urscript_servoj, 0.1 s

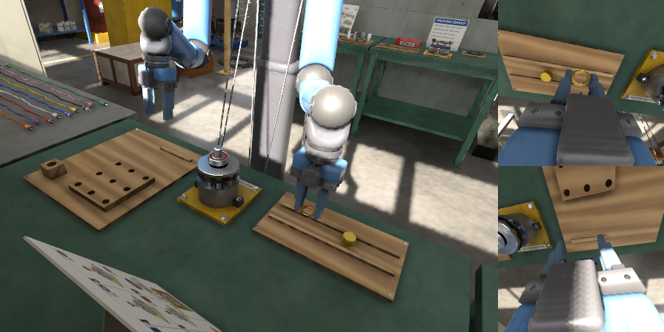R joints -22 3 119 0 -114 22, 431 -72 167, 14 5 -99, 1 -100 -5, 60. L joints 27 11 96 1 -104 -27, 465 408 97, 5 0 -100, 0 -100 0, 34. Torso joints 807. Base. Camera 956 550 516, -71 -43 -55, -55 83 5
servoj([-0.3921, 0.0575, 2.0713, -0.0065, -1.9822, 0.3851]) # right
rq_move(92) # right
servoj([0.4750, 0.1931, 1.6754, 0.0250, -1.8233, -0.4647]) # left
rq_move(162) # left
set_torso([0.807])
set_base([0.000, 0.000, 0.0000])

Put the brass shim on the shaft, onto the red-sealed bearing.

servoj([-0.3911, 0.0569, 2.0718, -0.0055, -1.9814, 0.3845]) # right
servoj([0.3715, 0.1355, 1.8054, 0.0347, -1.8751, -0.3559]) # left
rq_move(255) # left
set_base([0.000, 0.000, 0.0001])
